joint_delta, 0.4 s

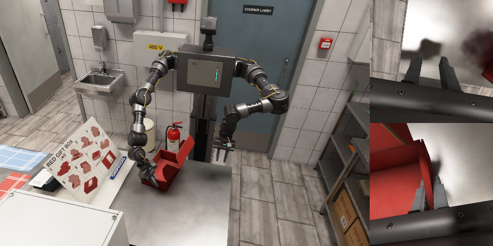R joints 76 11 -133 38 -14 40 -110, 687 -142 920, 9 54 -84, 99 -17 0, 9. L joints 88 28 -105 106 -70 -17 -12, 526 180 1032, 21 -3 -98, 2 -100 4, 30. Torso joints 908. Base. Camera 1516 159 1930, -81 -16 -57, -21 98 4

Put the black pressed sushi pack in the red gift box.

R508506501515497494501518 B500500500
